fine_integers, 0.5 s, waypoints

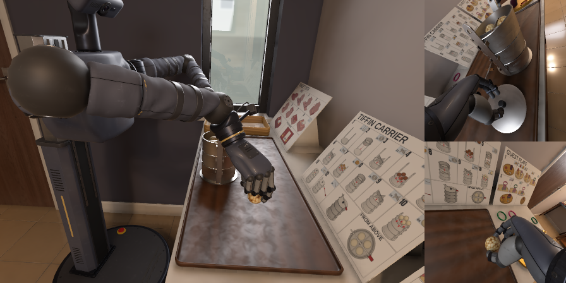R 606 -237 128, 7 8 -99, 80 -60 1, 20, tips 15 22 124, 15 70 125, 7 44 66, -10 41 60, -21 40 54. L 451 192 52, 0 0 -100, -75 67 0, 30, tips 15 -25 124, 24 -69 125, 6 -69 126, -10 -40 66, -21 -39 59. Base. Camera 574 -708 454, -15 91 -39, 98 18 3
60602,-23727,12821,-27706,-13904,-1490,1955,1474,2207,12403,1532,6957,12489,681,4366,6650,-1016,4075,5972,-2132,4023,5419,45097,19204,5169,-12839,28667,-32,2970,1534,-2460,12439,2399,-6928,12549,589,-6933,12571,-985,-4020,6599,-2137,-3889,5941,0,0,0

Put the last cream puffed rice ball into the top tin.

57890,-5889,18022,-27703,-13913,-1470,505,1513,2774,12320,1587,6464,12389,679,4365,6693,-1040,4103,5962,-2073,3988,5443,45116,19235,5146,-12840,28672,-39,2984,1547,-2437,12442,2397,-6933,12547,586,-6938,12568,-991,-4018,6552,-2097,-3896,5874,0,0,2
